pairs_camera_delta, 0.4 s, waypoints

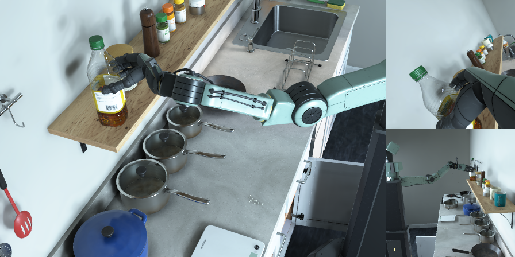R -222 -142 1306, -93 22 31, 8 -68 73, 91, tips 19 2 149, 27 112 150, 5 112 150, -16 110 145. Camera 1429, -6 -74 -67

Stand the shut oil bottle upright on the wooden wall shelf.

position x=+53 y=+1 z=-6 rotation rx=+0.0 ry=-0.1 rz=+0.1 grip=+12 thumb thumb_x=+0 thumb_y=-7 thumb_z=+0 index index_x=+0 index_y=+5 index_z=+0 middle middle_x=+0 middle_y=+5 middle_z=+0 ring ring_x=+0 ring_y=+7 ring_z=+0
